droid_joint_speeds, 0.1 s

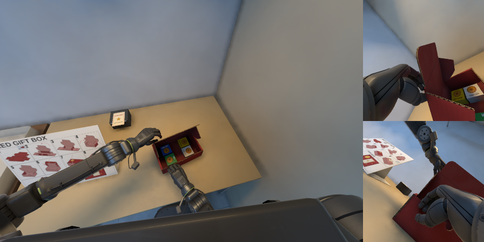R joints -28 6 -30 95 -3 17 -6, 323 28 844, 64 38 -67, 58 35 74, 13, tips 13 26 104, 18 52 105, 4 50 104, -10 51 102, -23 55 92. L joints 24 55 -60 119 20 -13 30, 439 74 986, 33 -44 -83, -55 63 -55, 11, tips 9 -29 104, 18 -52 105, 4 -52 105, -10 -53 102, -23 -55 92. Torso joints 851. Base. Head -6 52. Camera 126 -6 1515, 61 -7 -79, -11 -99 0

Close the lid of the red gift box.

[0.01, 0.00, 0.00, 0.00, 0.00, -0.01, 0.00, 0.83, 0.000, 0.000, 0.000, 0.000, 0.000, 0.000, 0.000, 0.000, 0.000, 0.000, 0.000, 0.000, 0.000, 0.000, 0.000, -0.60, -0.40, 0.24, 0.21, -0.76, -0.73, 0.17, 0.83, 0.012, 0.007, -0.005, 0.000, 0.000, 0.000, 0.000, 0.000, 0.000, 0.000, 0.000, 0.000, 0.000, 0.000, 0.000, -0.001, 0.000, 0.000, 0.00, 0.00, 0.00]
